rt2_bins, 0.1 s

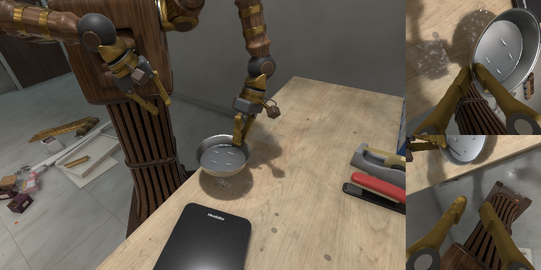R 396 140 215, -7 44 -90, 16 -88 -44, 24. L 439 348 92, 27 -32 -91, 58 -70 42, 3. Camera 916 208 499, -79 6 -61, 12 99 -6

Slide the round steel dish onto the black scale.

0 128 127 129 128 128 128 194 144 123 127 127 129 130 255
